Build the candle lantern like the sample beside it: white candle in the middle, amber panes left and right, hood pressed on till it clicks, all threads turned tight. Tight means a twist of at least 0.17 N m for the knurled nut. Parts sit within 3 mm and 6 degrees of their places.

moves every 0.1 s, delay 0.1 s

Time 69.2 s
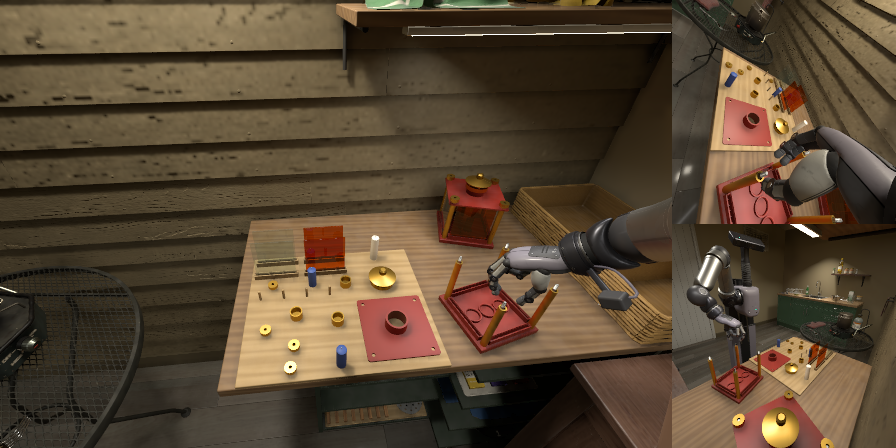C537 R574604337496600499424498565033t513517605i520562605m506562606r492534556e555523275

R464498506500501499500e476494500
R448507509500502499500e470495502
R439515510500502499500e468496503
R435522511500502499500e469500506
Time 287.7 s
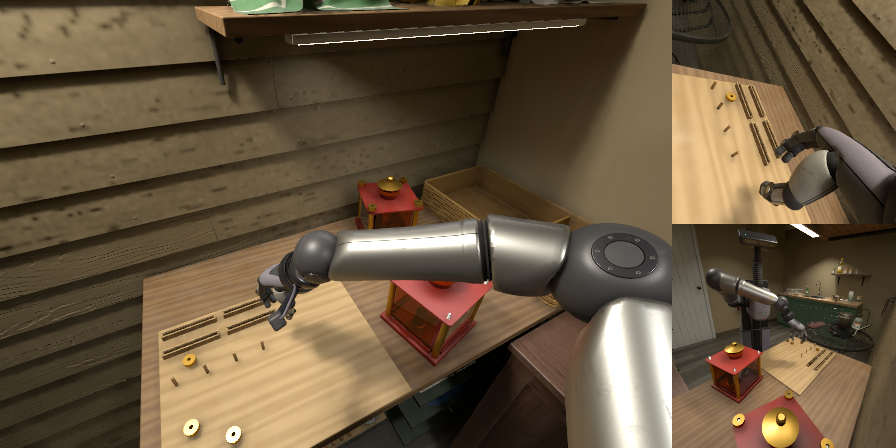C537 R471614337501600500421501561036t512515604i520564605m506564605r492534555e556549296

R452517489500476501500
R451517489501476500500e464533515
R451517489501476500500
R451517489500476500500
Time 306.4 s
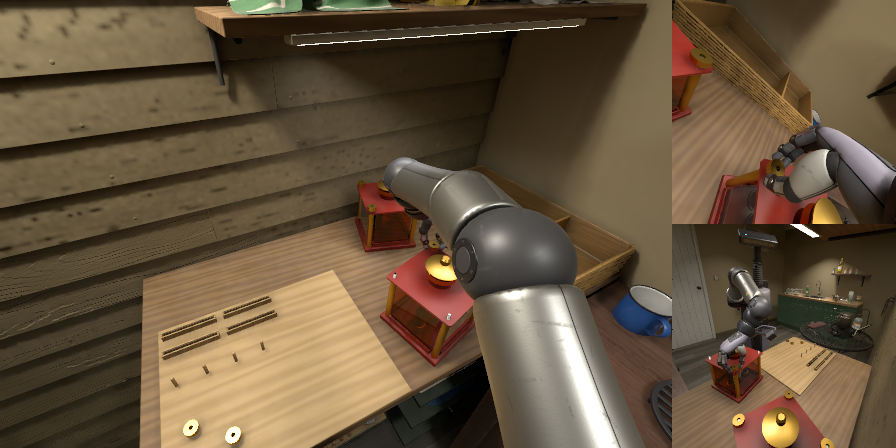C537 R552608374500600500599500513017t513524604i520553606m505554605r492536547e535545297

R499498499500461500500t500497500i500503500m500503500e519470481
R499498498500442500500t500496500i500504500m500504500
R499499498500433500500t500495500i500506500m500505500r500499503
R498499498500430501500r500499504
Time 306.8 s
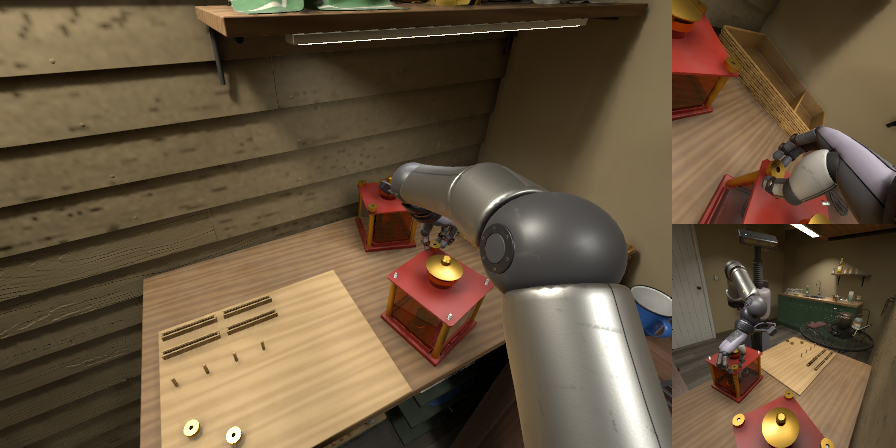C537 R553608374500600499584500554025t513520604i520557605m505558605r492536547e544535290

R497500499500429501500r500500505e571497478
R497500499500431501500r500499505
R498499500501434501500r500499504e584538487
R500498500501437501500r500499503
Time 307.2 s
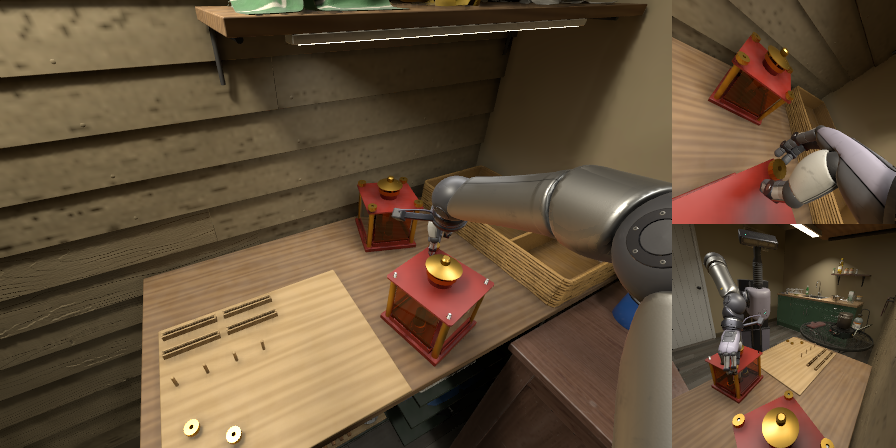C537 R552608374500600498527501596031t513517604i520561605m505561605r492535552e561534285

R502497500501439501500
R503498500501439501500r500500501
R503498499500435501500
R501499499501437501500t500505500i500495500m500495500
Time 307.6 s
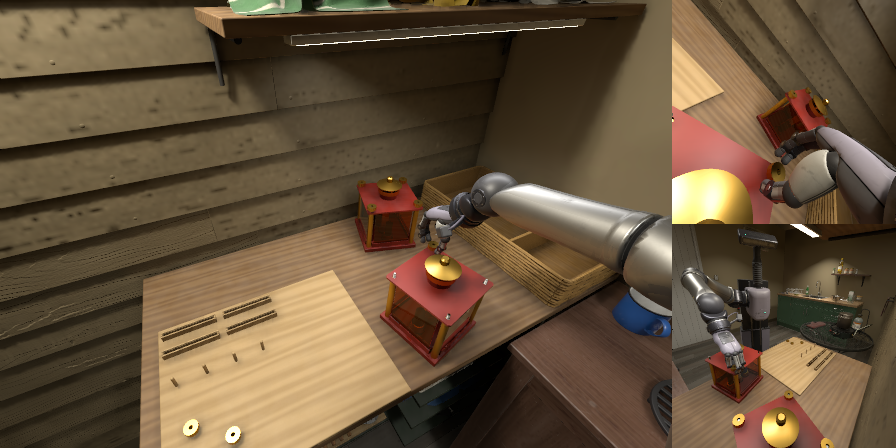C537 R551608374501600499457501590031t513517604i520561605m505561605r492534555e580551283

R500499499501455501500
Ri500494500m500495500
Rt499504500i500494500m500495500
R499499498500504500500t499499500i500494500m501495500
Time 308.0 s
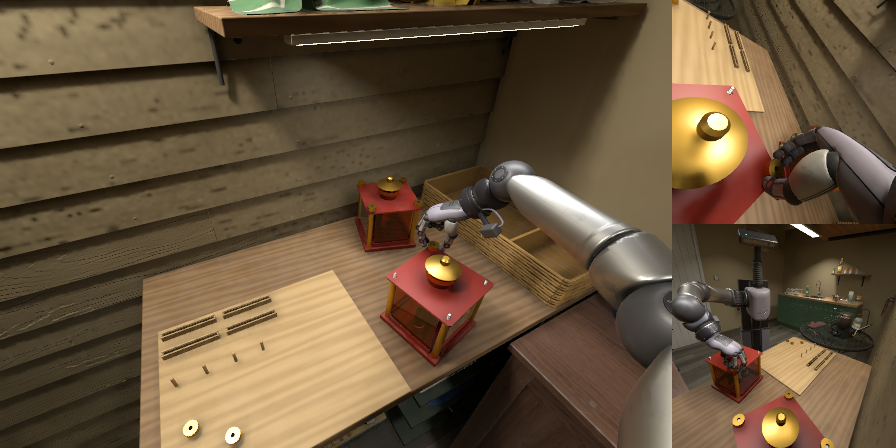C537 R552608374500600500416500554023t513521604i520556605m505556605r492534555e577562290

R499499499500526500500i500494500m501495500
R499500499500547499500t500502499i500499499m500499499e519475476
R499499498500559499500t501508498i499497498m500498498r500500499
R499500498501562500500t501513498i499495498m499495498r500500497
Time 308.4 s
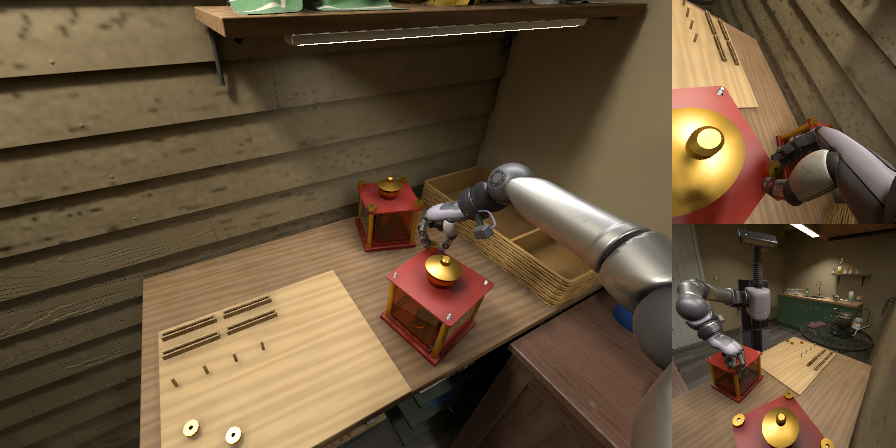C537 R552608374501600499436502577019t512521604i520552605m506554605r492534555e581555284

R497500499501561500500t501512497i499493498m499493497
R498500499501562500500e442439500
R499499499501564500500r500500498
R501498499501567499500t504511497i499496498m500492497r500500498
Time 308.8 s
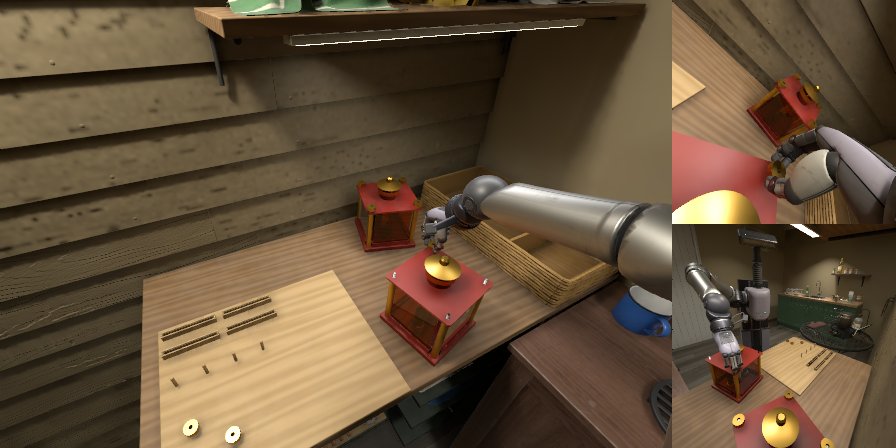C537 R551609374500600499492501600016t510524604i520550605m505554605r492534552e573542283

R501498499501569499500r500500498
R501498499501571498500
R500498499501571498500t502510498i498494498r500500498e442522526
R500498499500571498500t500506499i498495499m501495498
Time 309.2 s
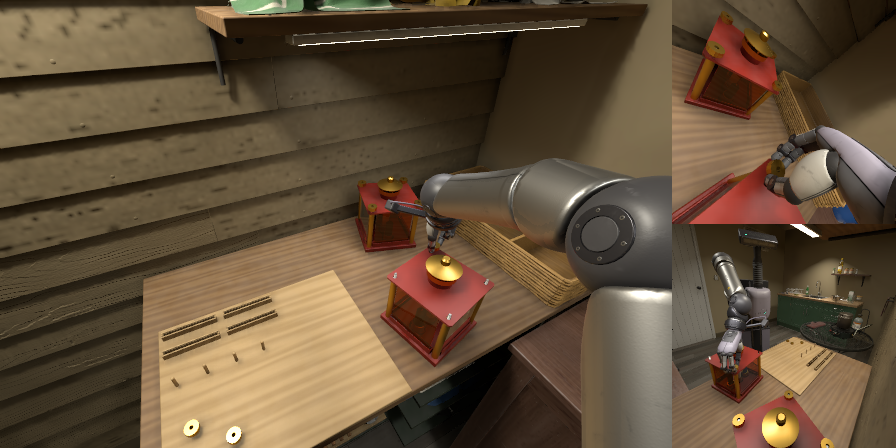C537 R553608374500600499573501569016t513524604i521551605m505553605r492534550e542535290

R499499498500558499500t500503499i499498499m500498499r500500499
R498499497500536500500t500501499i501500500m500501500r500500501
R498499497500503500500t501500499i501502500m499502500
R498499498500470500500t501498500i501503500m500503500
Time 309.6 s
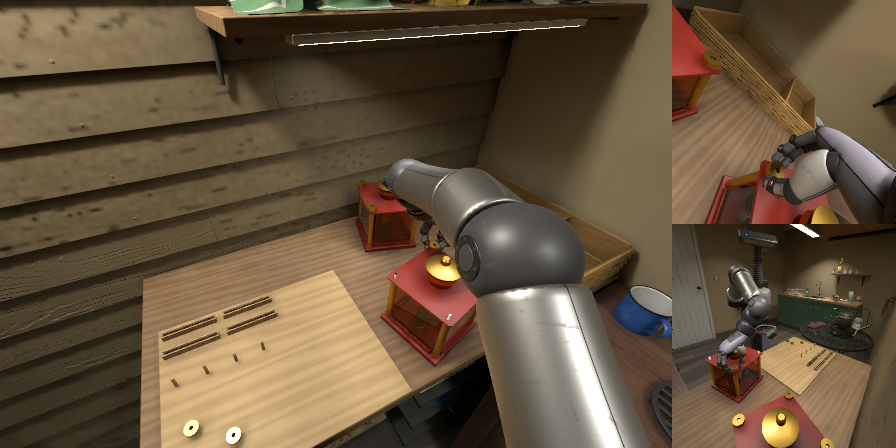C538 R553608374500600499599500517018t512522604i520551605m505554605r492534549e535544296

R499499498500446500500t500497500i500504500m500503500e526463475
R498499498500433501500t500495500i500507500m500505500r500500502
R498499498500429501500i499506500m500504500r500500503
R497499499500429501500t500498500i499505500r500500504e569491477
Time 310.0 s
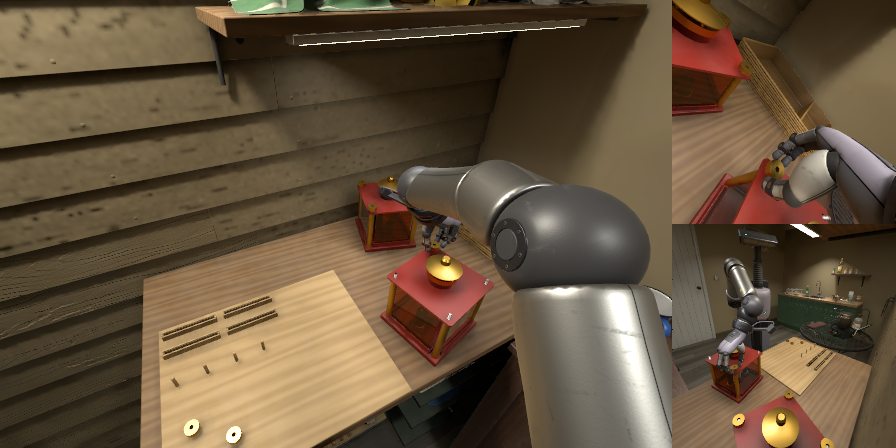C537 R553608374500600499581500559025t513520604i521556605m505558605r492534550e541535291

R497499499501431501500r500500503
R497499499501434501500m501501500r500500502e586533486
R499498500501436501500r500500502
R501498500501438501500r500500501
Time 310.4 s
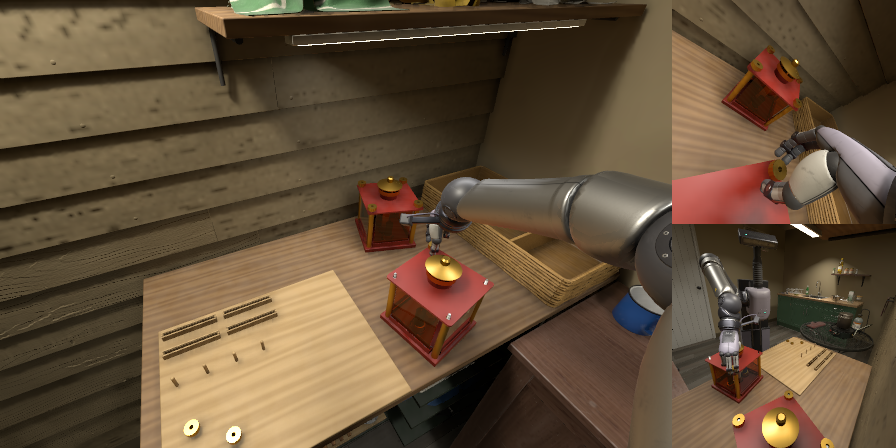C537 R551609374500600499503501600031t513517604i520561605m505561605r492534554e572540283

R503497500501439501500
R503498499500436501500
R502498499501435501500t500502500i500498500m500497500
R500499499501451502500t500504500i500496500m500495500
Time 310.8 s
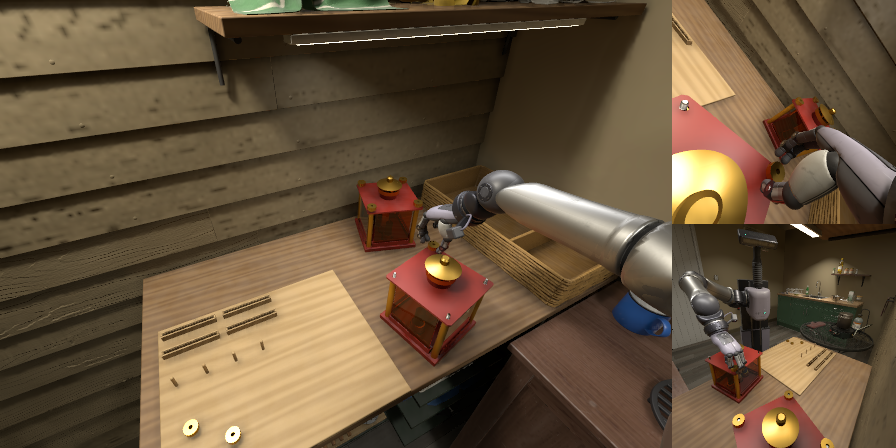C537 R552608374501600499445501583031t513518604i520561605m506561605r492534555e581554285

R498499499501472501500
R498499498501490500500i500496500m500495500
R499499498501501499500t499502500i500496500m500495500
R500499499500521499500t500502500m500495500
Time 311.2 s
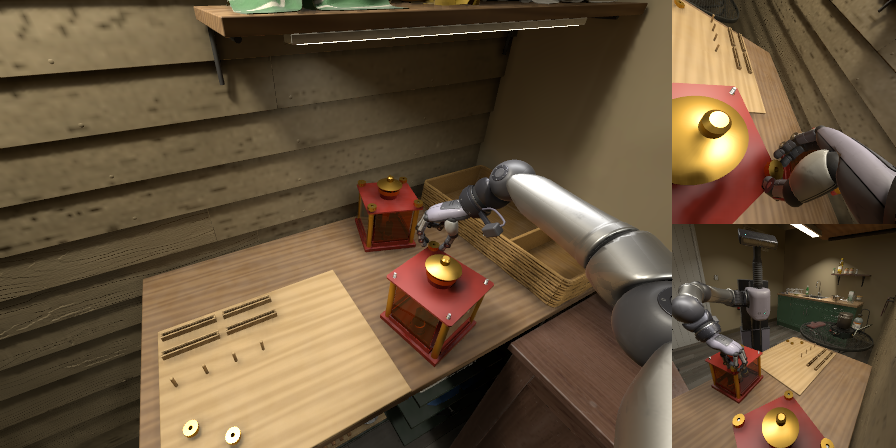C537 R552608374500600500415500552023t513521604i520557605m506556605r492534555e577562290

R500499500500543499500t500503501i500496501m500497500e518477478
R499499499500558500500i500496501m500500499
R497499498501562500500t500501500i499500500m500499499
R496500498501562501500t501505498i499498498m500496498r500500499
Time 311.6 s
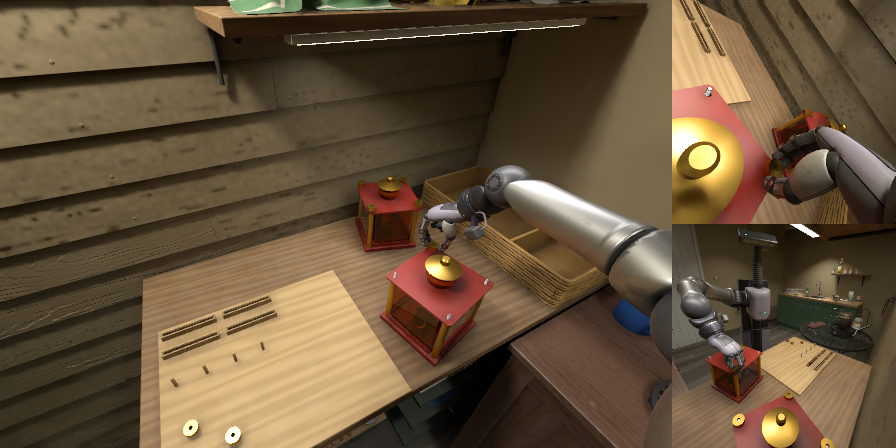C537 R552608374501600499448502585019t512522605i521553606m506554605r492534555e580552283

R497500499501562500500t502510497i499497498m499493498r500500497e445440499
R500499499501563500500t502511497i499496499m499492498
R502498499501566499500t502511497i500496499
R502498499501569499500m500490497r500500498
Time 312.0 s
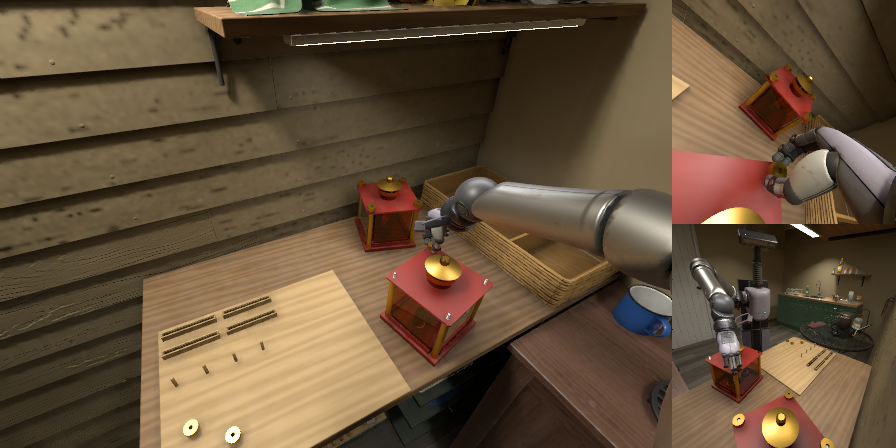C537 R551609374500600499507501600016t512524604i519551605m505554605r492534553e567537284

R501498499501571499500t500509498r500500498
R501498499501572499500r500500498
R500498498500572499500t498510497i499496499m499492497r500500498
R499499497500562499500
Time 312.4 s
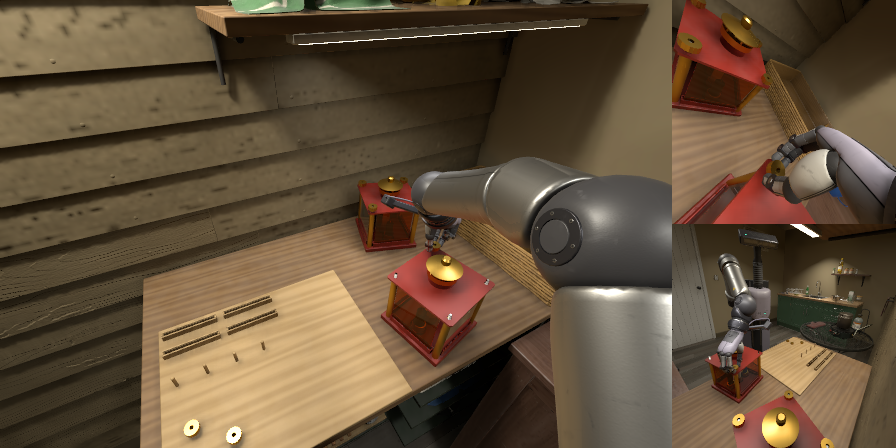C537 R553608374500600500583500556016t515523604i520551604m506552605r492534550e538537292

R497499497500541499500r500500498
hold
Rt498510497i499498499m500494497r500501498
Rt498510497i499497499m500492497
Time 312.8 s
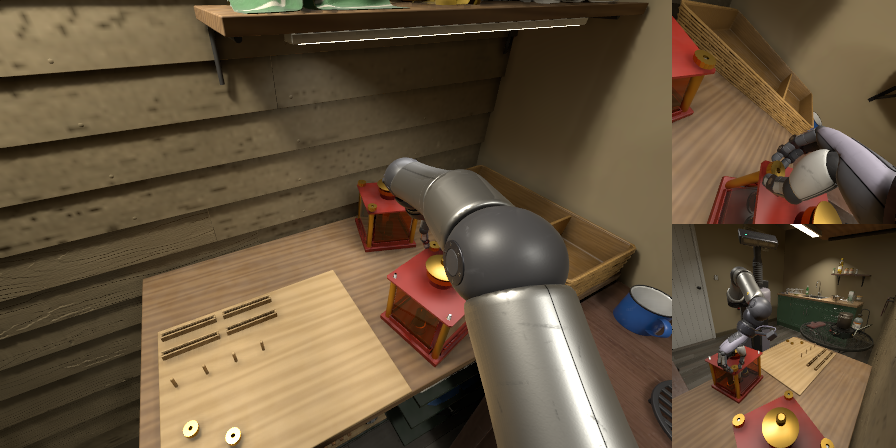C538 R552608374500600500599500513016t514524604i520551605m505553606r492534548e533545296

Rm500492497
R499498498500500500500r500501499
hold
hold
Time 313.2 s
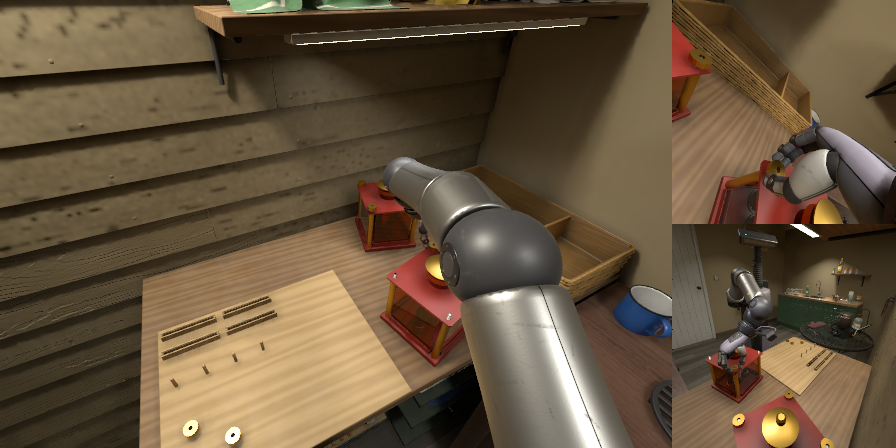C538 R552608374500600500599500512016t514524604i520552605m505553606r492535547e533546297

hold
Rt497509498m500492497
R498499498500498500500t498504499i500498500m500496499
R498499498500494501500t501500500i500501500m499500500
R499499498500475501500t500499500i500502500m500502500
R499499498500454501500t500497500i500503500m500503500
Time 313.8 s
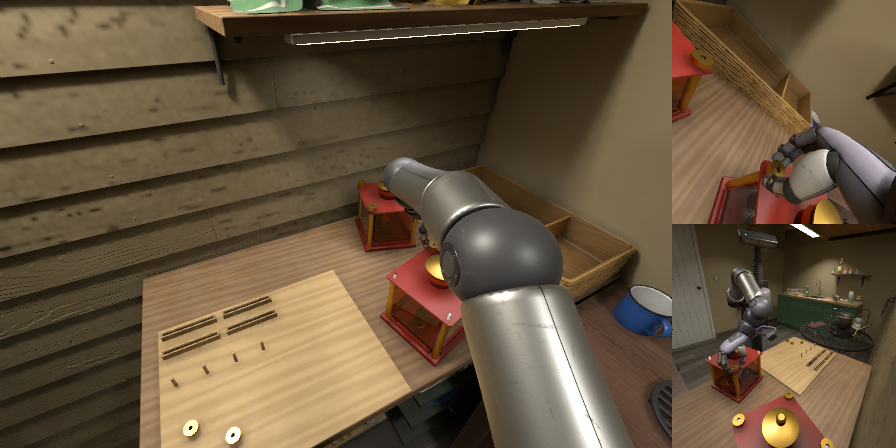C537 R552608374500600500598500519018t515523604i520553605m505554606r492536547e533544296

R499499498500437501500t499496500i500504500m500504500
R498499498500430501500t499494500i500506500m500507500r500499503e546467473
R497500498500428501500t498495500i500506500m500505499r500498505
R496500498500429501500t499498500r500498506
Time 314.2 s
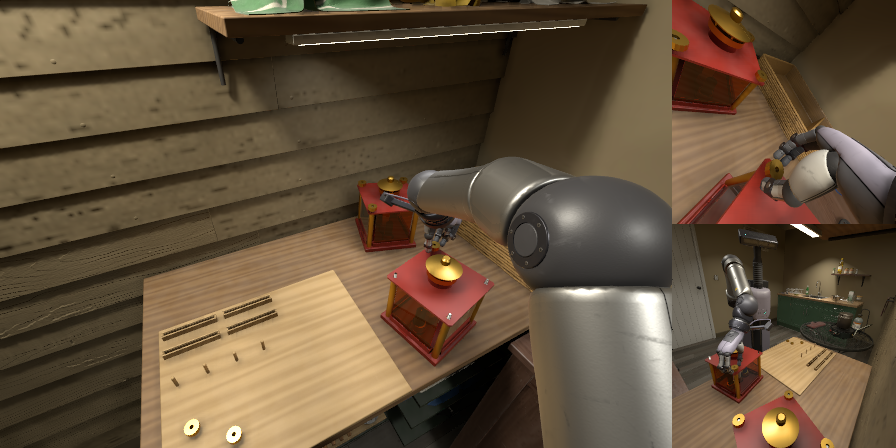C537 R553608374500600499559501581030t514517604i520559605m505561606r492535549e546532288

R496499499500431501500r500499505
R497498500501433501500r500500504
R500497500501435501500
R502497500501437501500
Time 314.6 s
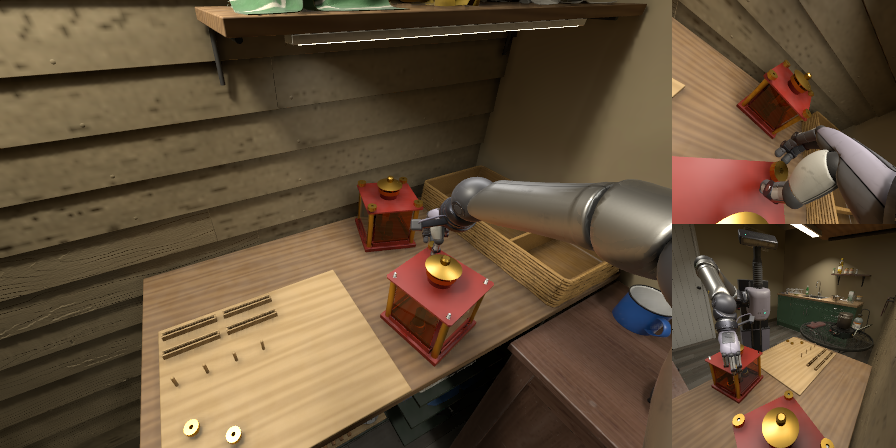C537 R551609374501600499484501599032t513517604i520561605m505561605r492534555e573542283

R503497500501437501500
R502498499501434501500
R501499499501443502500t499505500i500496500m500495500
R499499498501464502500
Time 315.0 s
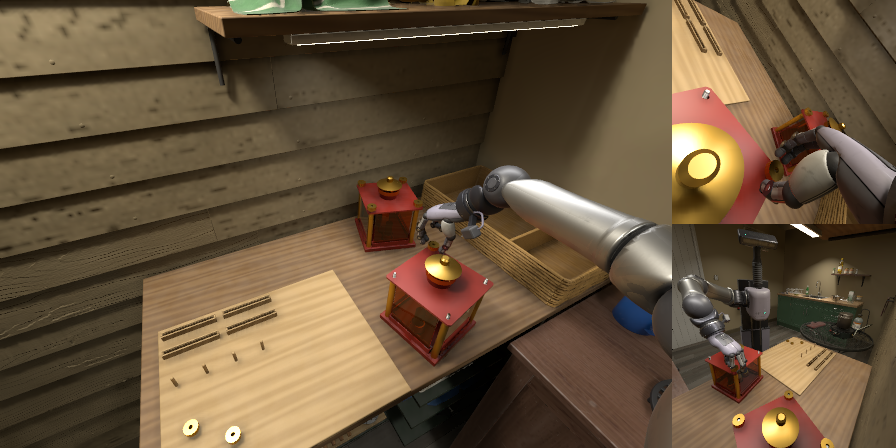C537 R552608374501600499423501564030t513518604i520560605m505561605r492534555e578559288

Ri500496500m500495500
Rt500504500i500496500m500495500
R499499499500512499500t500499500i500496500m500495500
R499499500500535499500i500496500m500495500e517482481
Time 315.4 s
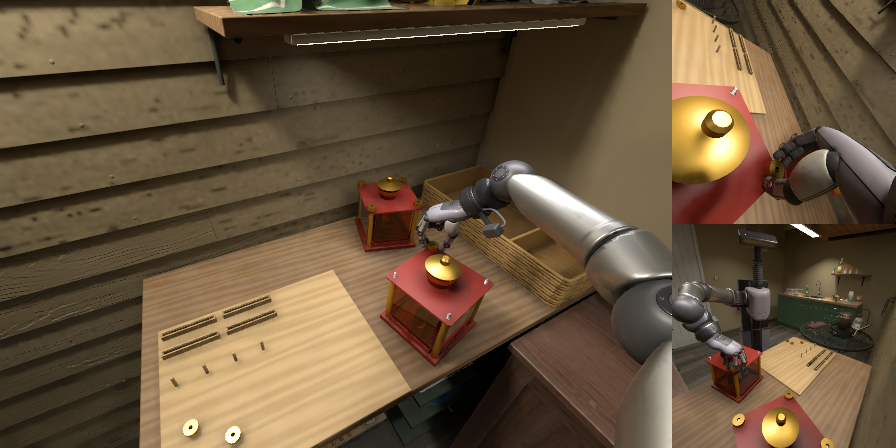C537 R552608374500600500416500555020t512521604i520555605m505554605r492534555e577561290

R499499500500554499500i500496500m500499500
R498499498501561499500m500501500
R498499498501562500500t501506499i500499499m500498499
R498500498501561500500t501511498i499497499m500495498r500500498
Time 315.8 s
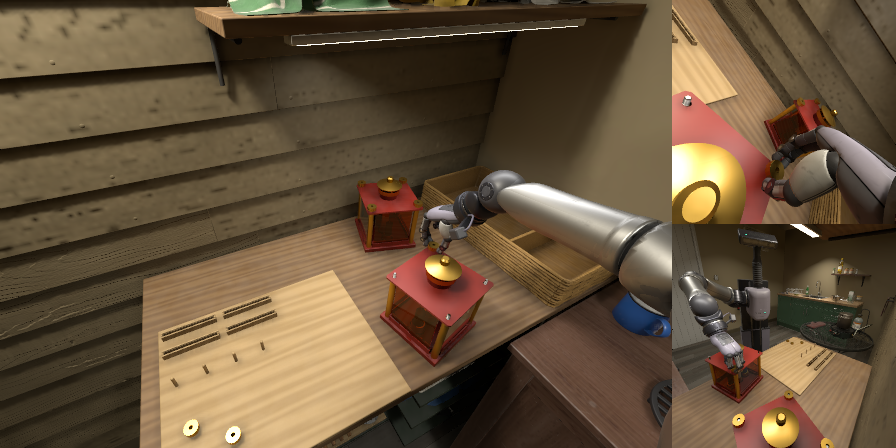C537 R552609374501600499465501594020t512520604i520552605m505554606r492534555e578548283

R500499499501562500500t501514497i499496498m500493497
R502498499501565500500t501511497m500492497r500500497e421458508
R502498499501568499500i499496499m499490497
R502498499501571499500r500500498
